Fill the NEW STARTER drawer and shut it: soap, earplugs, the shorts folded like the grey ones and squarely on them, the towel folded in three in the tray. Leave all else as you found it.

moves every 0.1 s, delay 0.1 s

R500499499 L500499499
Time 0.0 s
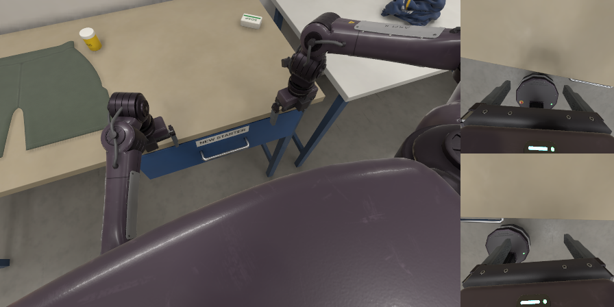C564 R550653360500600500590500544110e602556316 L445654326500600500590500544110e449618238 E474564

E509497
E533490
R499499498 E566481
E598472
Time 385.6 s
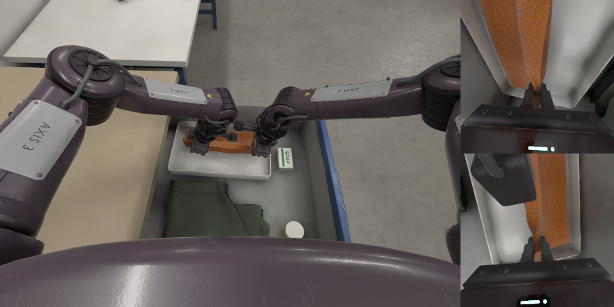C561 R522670351484596523510479597012e585557306 L469670354462589524485520403012e447559311 E500560

R499507490 L499507491e496511498
R499505492 L499506492e496512498
R499504494 L498504494
R500503496 L499503495
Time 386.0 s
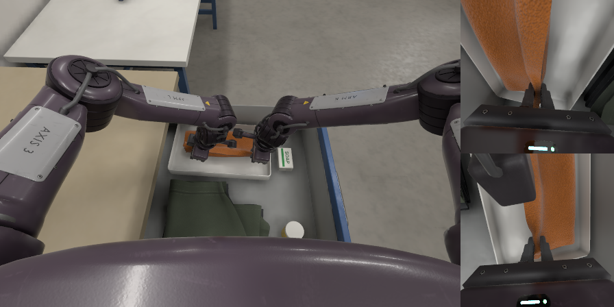C561 R522674348485596523510478597012e585559306 L468673351462589525485520403012e445562310 E500560

R500501497
hold
hold
hold
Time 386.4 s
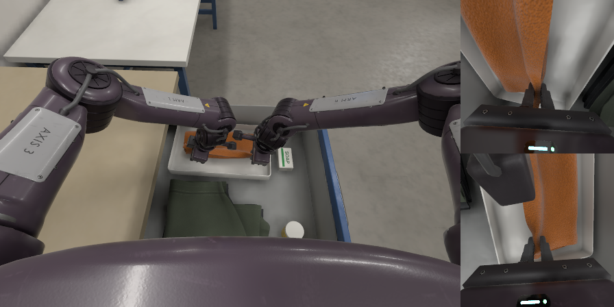C561 R522674347485596523510478597012e585560306 L468674350462589525485520403012e444563310 E500560

hold
hold
L500499500
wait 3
R500499499506501500500 L500500498505502500500
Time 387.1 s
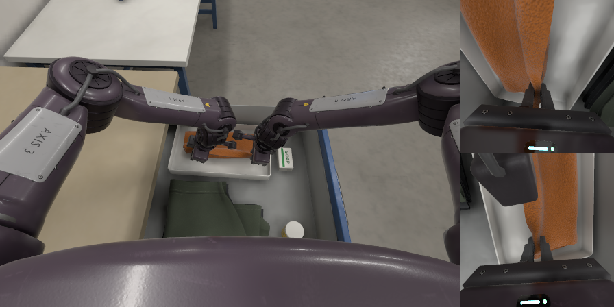C561 R522674347485596523510478597012e585560306 L468674351462589525485520403012e445563310 E500560

R500500498511502500500 L500500497510505500500e490503499
R500500496512502499500 L499499497512506499500e485507498
R500499497512502499500 L499499497511505499500
L499500498507503499500
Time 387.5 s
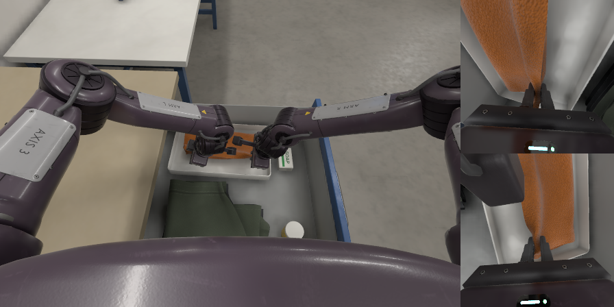C561 R522675346486592535512466593012e587561305 L468674350464586537479531407012e440564310 E500560

R500500499502501500500
hold
hold
R500499499501500500510 L500499499500500500510
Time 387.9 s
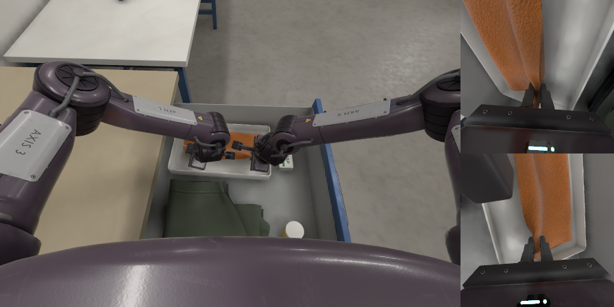C561 R522675346487590541513460591011e588561304 L469674350466584543477537410012e439564310 E500560

R500499499501500500506 L500499499500500500506
R500499499
hold
hold
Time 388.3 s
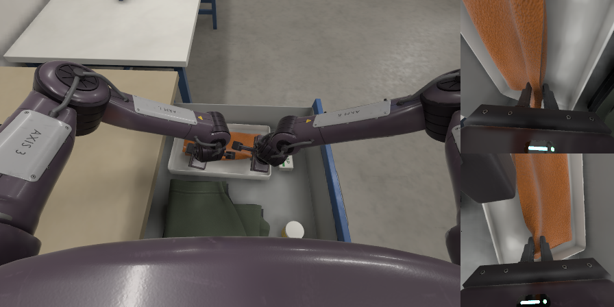C561 R522674346487590542513460591011e588561304 L469674350466584543478537410022e439564310 E500560

hold
L500499499501500500497
hold
R500499499500500500517 L499499499500500500518
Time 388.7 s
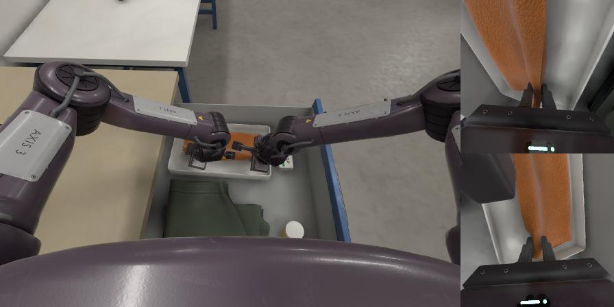C561 R522674346487590542513460591018e588561304 L469674350466584543477537410016e439564310 E500560

hold
hold
hold
hold
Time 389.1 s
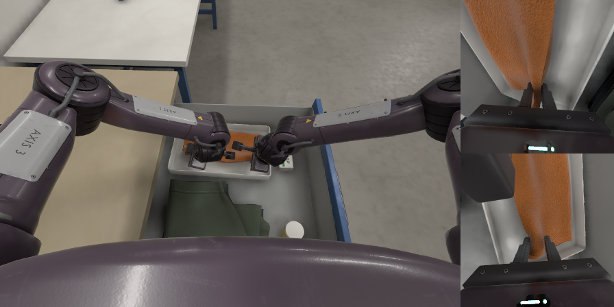C561 R522674346487590542513460591035e588561304 L469674350466584543477537410023e439564310 E500560

hold
R500499499500500500518 L500500499500500500518
hold
L500499499
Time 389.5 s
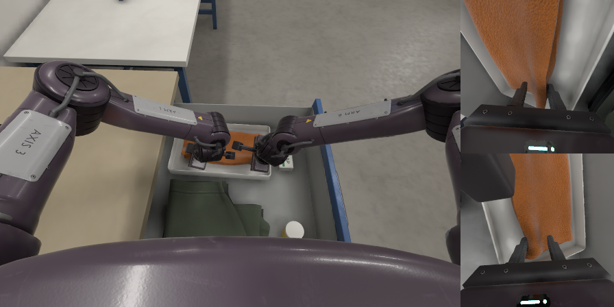C561 R522674346487590542513460591048e588561304 L469674350466584543477537410048e439564310 E500560

hold
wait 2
R499500498 L499499498
R499499497499500500500 L499499496499499500500
R499499494 L500499494
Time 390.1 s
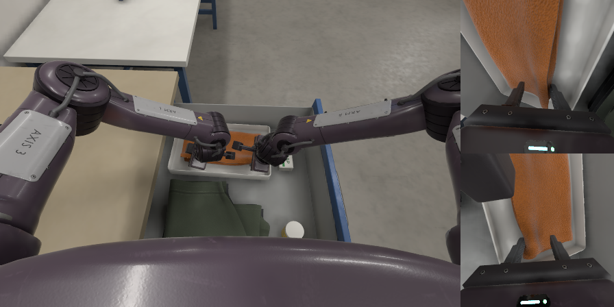C561 R522674346487590542513460591053e588561304 L469674350466584543477537410052e439564310 E500560

R500498493498499500500 L500498493499499501500
R500497491497499500500 L500497492498499501500
R500494491497499500500 L500495491497499500500
R500492493496499500500 L499491492496498500500
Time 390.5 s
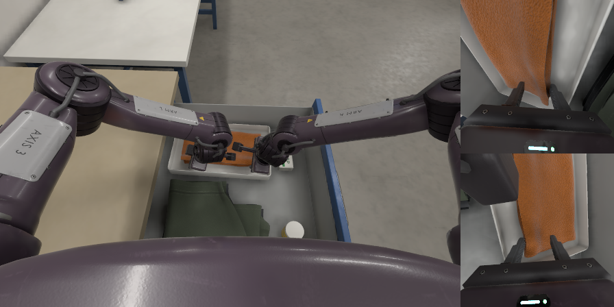C561 R522674343486591539513463592053e589561304 L469674347465584540479535409052e439564310 E500560

R501489495495500500500 L500489494495498500500
R500487495495500500500 L500488495495498500500
R500487494495499500500 L500487495496498501500
R500486497496499500500 L501486496496498501500
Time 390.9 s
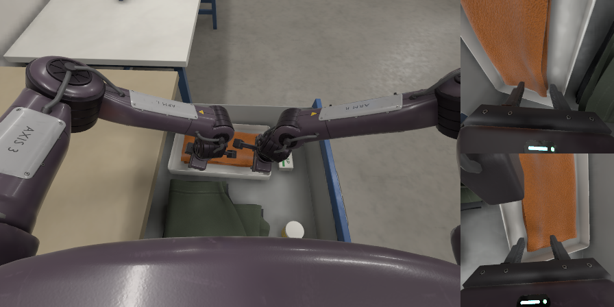C561 R522670341486594532512469594053e591558304 L469669344464587533481528406052e438562310 E500560

R501484499496499500500 L501484498496498500500
R501483499496499500500 L500482500496498500500
R501482501496499500500 L500482501497498500500e504486502
R501482501496499500500 L501482501497499500500e509479503
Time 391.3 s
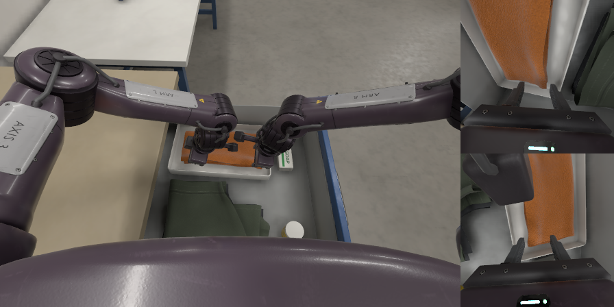C561 R523663340485595526510475596053e592554303 L469663344462589527484522404052e437559310 E500560

R501482502497500501500 L502482501497499500500e509478503
R501484501497500500500e501492500 L501484501497499500500e507483502
R501485500497499500500 L500486501497499501500e505489501
R499489501 L500489501e504494501
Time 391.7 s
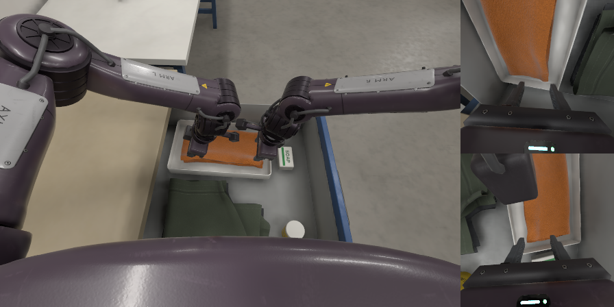C561 R523655341484597521510481598053e594549303 L470654345462590522485518403052e440548311 E500560

R500494499499500500500 L500494499499499500500e503498500
L500495500
L499498499
hold
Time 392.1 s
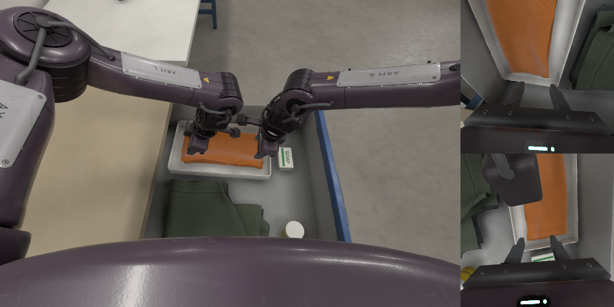C561 R524652341484597519509483598053e594548302 L470652345461590520486516402052e441547311 E500560

hold
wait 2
R498502501499500500497 L500502500499500500497
R497505502498500501500 L500505501498499499491
R495509503498499501500 L501509503498499499500
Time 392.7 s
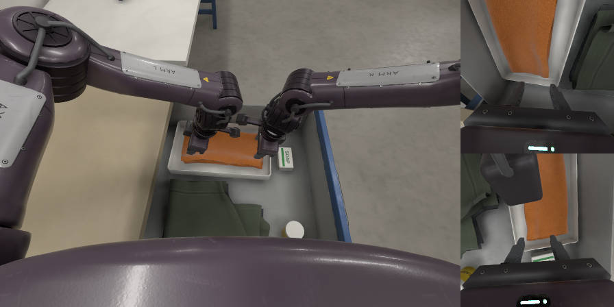C561 R523652342484597518510483598053e594548303 L470652345461590519487515402052e441547312 E500560

R495512504497499502483 L501512504497499498482
R494513505496499502500 L502514504496499498500
R493514506496499502489 L502514505496498498491
R492515506497499503500 L502515505496498498500
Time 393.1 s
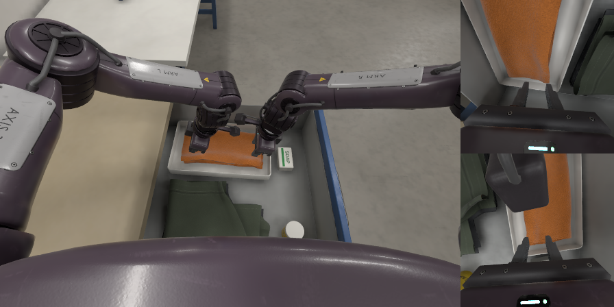C561 R521658344481597513509488599034e591551304 L471657347463592514489511401034e443551311 E500560

R493516505497499503495 L501515505497499498494
R494515505496500502500 L502515504497499498500
R494514504497500502497 L501514504497499499500
R496512502498499501500 L500513502497499499500
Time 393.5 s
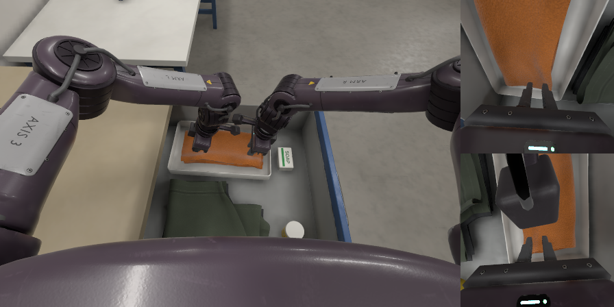C561 R518665347477597507508495600020e586557306 L472664350465593508491505401019e446556311 E500560

R498510500498499500500 L500511500498499499497
R500509500 L500509499
R500508499e491504503 L500508499
R500507499500500500500 L500507499500500500500
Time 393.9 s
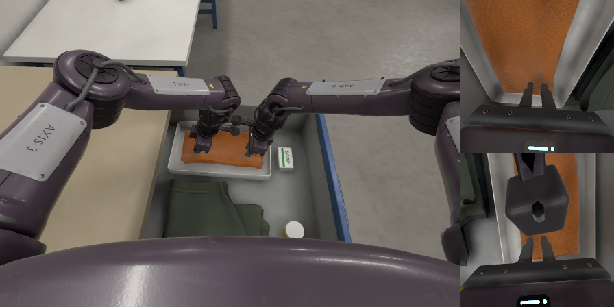C561 R517670348476597504507498600017e583560306 L472670351466594504493502400016e449561310 E500560

R499507500499500501500 L499507499499500500500
R500509499 L499508499
R500508499 L499508499
R499506498 L499507498499499500500
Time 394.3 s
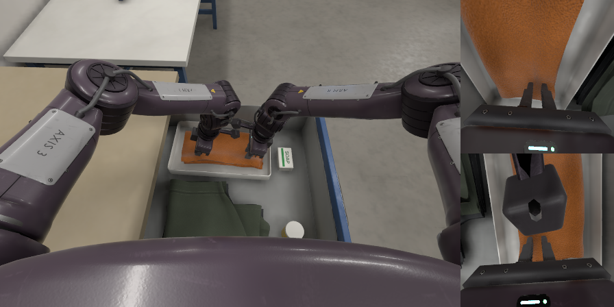C561 R517674348476597503507499600017e581562307 L472674351466594503493501400016e451564310 E500560

R499505499500500500500 L500505498
R500504499 L500504499
R500503499499500499500 L499504499
R500501500499500499497
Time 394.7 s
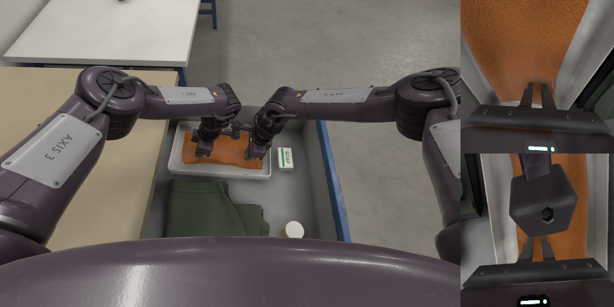C561 R517677348475597502507499600017e580564307 L472676351466594502494500400016e453566309 E500560

R500500500500500500509
hold
hold
hold
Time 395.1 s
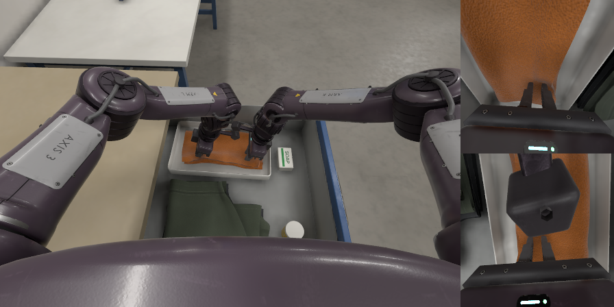C561 R517677348476597502507500600015e579564307 L472676351466594502494500400016e453566309 E500560

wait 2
R500501499
R500503499500500500506 L499501498500500500506
hold
L500502499
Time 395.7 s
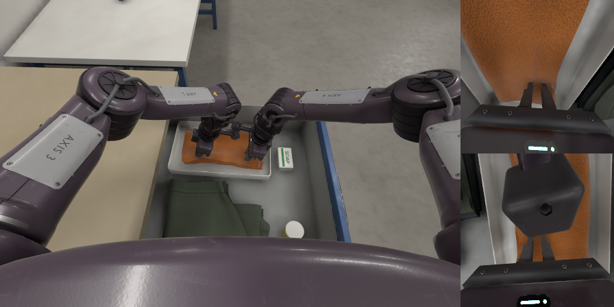C561 R517678348476597502507500600016e579565307 L472676351466594502494499400016e453566309 E500560

hold
hold
hold
hold
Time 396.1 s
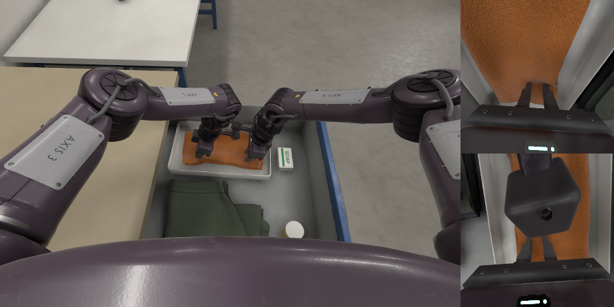C561 R517678348476597502507500600021e579565307 L472677351466594502494499400022e454567309 E500560

hold
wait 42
R499500499500500500508 L499500499501500500507
hold
hold
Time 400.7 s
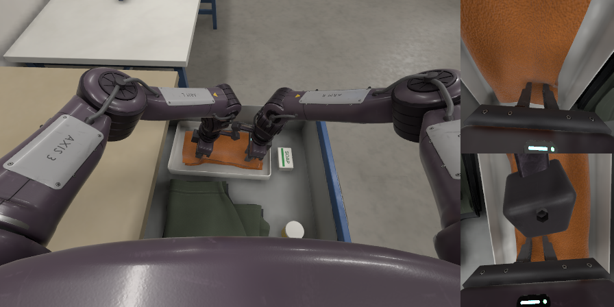C561 R517678348476597502507500600021e579565307 L472677351466594502494500400022e453567309 E500560

hold
hold
hold
R500500498500500500507 L499499498500500500507
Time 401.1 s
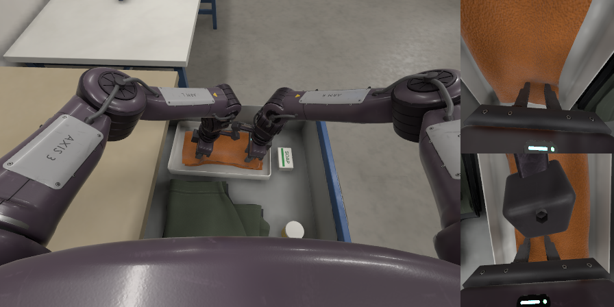C561 R517678348476597502507500600029e579565307 L472677351466594502494500400029e453567309 E500560

hold
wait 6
R500499499 L499498499
R500496499 L499496499
R500493499 L499493498
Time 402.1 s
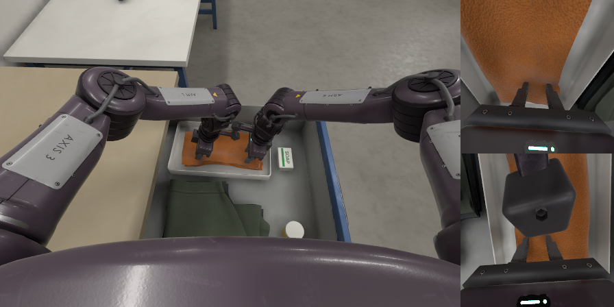C561 R517678348475597502507500600035e579565307 L472677351466594502494500400036e453566309 E500560

R500490499 L499491499
R500488499 L499489499
R499487498 L500488498
R499485499 L500488498
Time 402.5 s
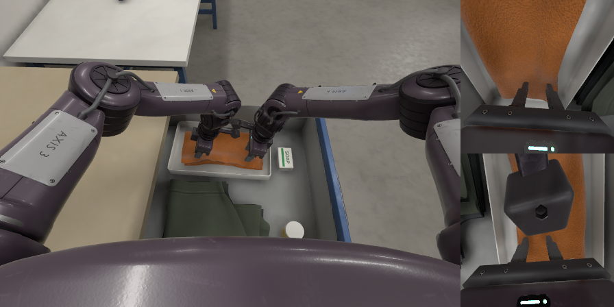C561 R517674348475597502507500600036e581562307 L472673351466594502494500400036e451564310 E500560

R499484499501500500500 L499486499
R500483497502500499500 L499484498501501500500
R500481496503500499500 L499482496503501500500e493486503
R499479496503501500500e506487499 L499480496503501499500e490483503
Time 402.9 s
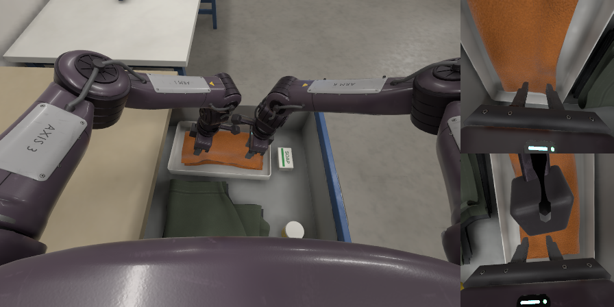C561 R517667347476597503507499600036e584559306 L472667350466594503493501400036e448560310 E500560

R500479496503501500500 L499479496503501499500
R500480496503501500500 L500479496503501500500
R499481496503501500500 L500480496503501500500
R499482497 L499482496502501500500
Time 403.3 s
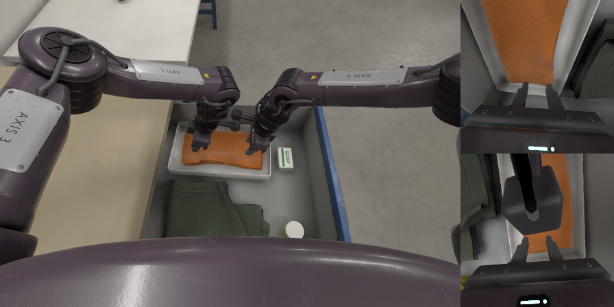C561 R517658346476597508508494599036e588553305 L472658349467594509491506401036e443552311 E500560

R500485497502500500500 L499484497502501500500
R500488497 L499488498
R500492498501500499500 L499491498501500500500
R499496499
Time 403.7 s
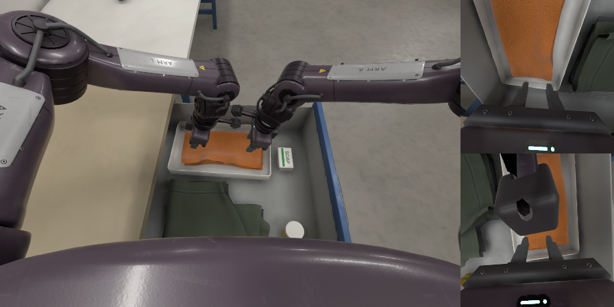C561 R517652345476596512509490599036e591550304 L472651348467594512490509401036e440547311 E500560

R499498499
hold
hold
R501494498500501501500 L500495498
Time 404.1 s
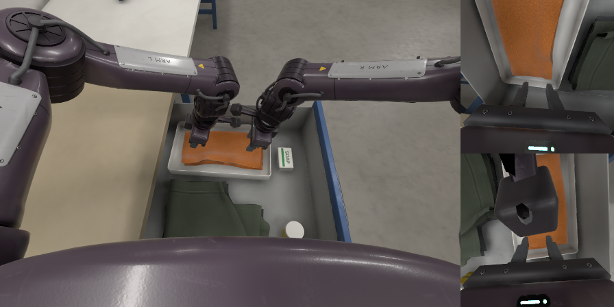C561 R517651345477597512509490599036e591549304 L472651348467594512490509401036e439547311 E500560

R503488496499502502500 L499491498500500500503
R504481494498503502500 L499487498e503489500
R506476493497504502503 L499484497e503481499
R507473492496504503500 L499481497e504477498
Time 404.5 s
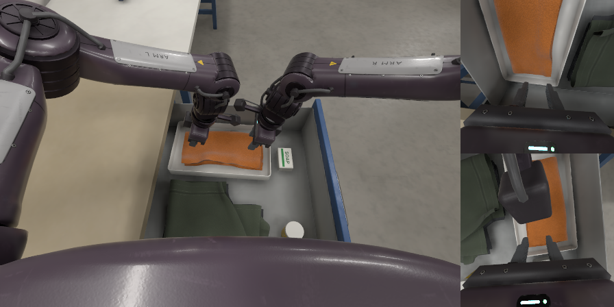C561 R518645343475596511513492599036e594548302 L472647348467594512490509401036e439545311 E500560

R508470491495505504504 L498480497500500500505e503477497
R510468491495505504500 L499478497e503475496
R512471490494506504500 L498479496e503479496
R518475487493507505500 L498478497e500483496
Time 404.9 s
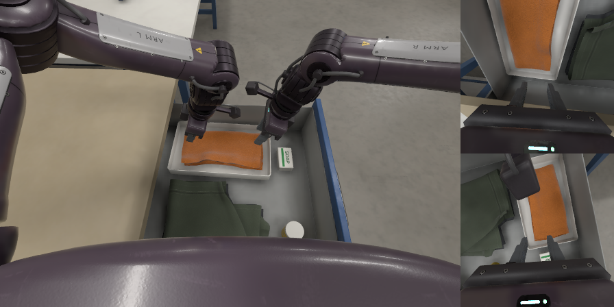C561 R523632340470595506520500598040e602542298 L471638347467594513490510401041e440533310 E500560

R525480485492508506500 L498479497500500500504e498486496
R532487484491510507500 L499479497e501483495
R535493483491510507503 L498479497e503481494
R536495482491510507500 L498478497e500483494
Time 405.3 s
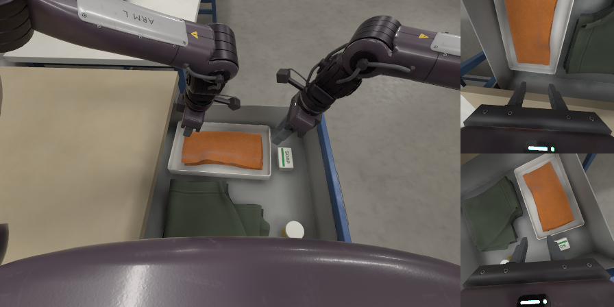C561 R535624334461592499533515593040e614541287 L471628346467593513490510401045e439525308 E500560

R535495482491510507500 L497478496500499499504e496488495
R535495483491510507500 L495479495e492488494
R535495483491510507500 L492480494500498498500e491485492
R535495483491510507500 L490480493500496496500e486485491
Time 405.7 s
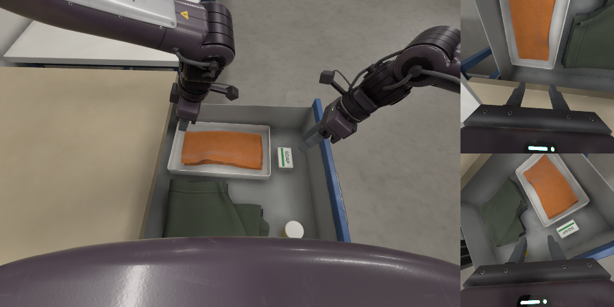C561 R551622327450587494545532584043e624544271 L469619345468594512491510401049e437517305 E500560

R536495483491509507500 L489481491500495495505
R535494484491509507500 L487483489500494495500
R535495484490510507500 L485485489500493494500
R535496484490510507500 L485488489500493493500
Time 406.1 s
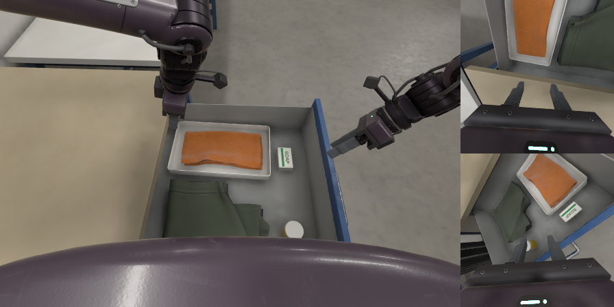C561 R567620320440579490552548571043e630546257 L464611341474596510500511401054e427512300 E500560

R534497484491510507503 L485491488500493493504
R532500485491510507500 L485492488500493493500
R529505486491510507500 L485492489500493493500
R524512488491510507500 L485493489500492493500
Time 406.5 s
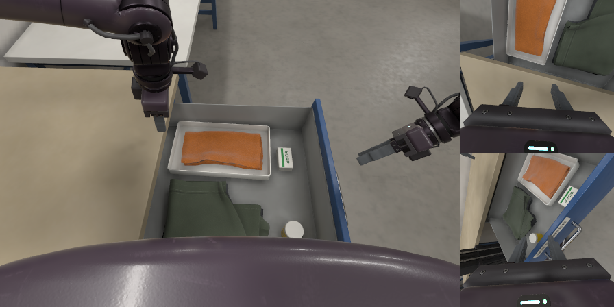C561 R583620314430570490555563554043e632548248 L458607336484598508512510401058e413511294 E500560

R520518489490510507500 L485493489500492493504
R516522491491510506500 L485493489500493493500
R513526493492509506500 L485493490500493493500
R510528493492509506500 L485493489500493493500
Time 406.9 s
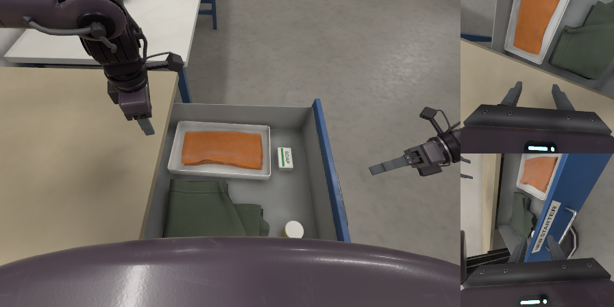C561 R592629310421561493555575536046e632550247 L452604332494600507525509403062e400513286 E500560

R508528494492509506500 L485492489500493493504
R508528495492509506500 L485492489500493494500
R508528495493509506500 L485493489499493494500e481507479
R508529495493509506500 L486493489500493493500e482509477
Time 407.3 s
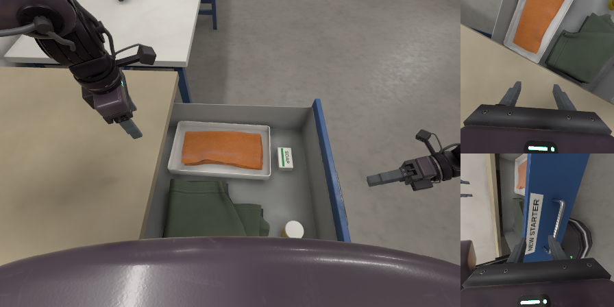C561 R596642308415552496551584518046e631552252 L446601328503600507536506407066e389517276 E500560

R508528496493509505500e497512510 L486492489500493493503
R507524496494508504500 L486493490500493494500
R506520496495507504500 L488495492500494495500
R504516497496505503500 L491496494500496496500
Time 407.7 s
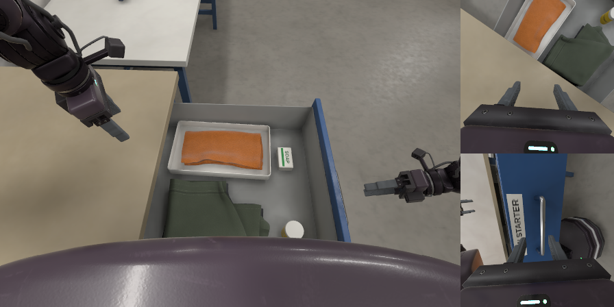C561 R600654306411545502545589503046e630558257 L440598324512599508546502411069e381522266 E500560

R503511498497504502500 L494497496500498498500
R501505499 L497498498500499499500
hold
hold
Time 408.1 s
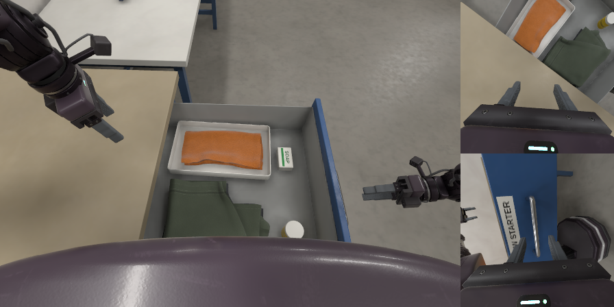C561 R601658305409542504542591498046e629562257 L438597322515598509549500413069e378525261 E500560

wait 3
R499499500
hold
hold
R499499499
hold
R499499499
R496500499
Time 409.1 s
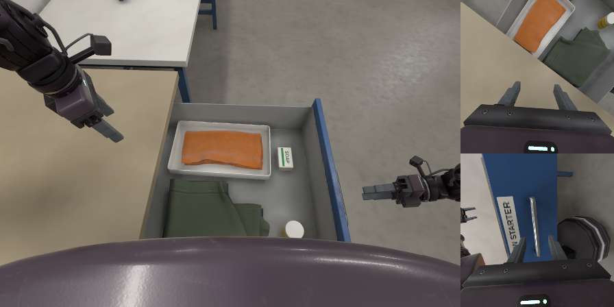C561 R601658306409542505542591498046e629562257 L438597322515598509549500413069e378525261 E500560

R492502500500500500497
R487504500
R484506499
R483506500
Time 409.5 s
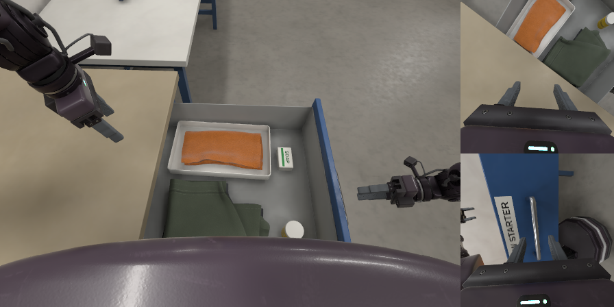C561 R597659306409542504542591498046e629563257 L438597322515598509549500413069e378525261 E500560

R483505500500500500496
R482506500
R483506500
R483506500
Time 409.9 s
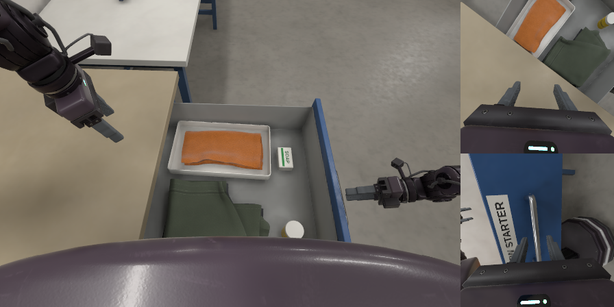C561 R589662306409542504542591498039e629565256 L438597322515598509549500413069e378525261 E500560

R484506500500500500497
R486504500
R491503500
hold
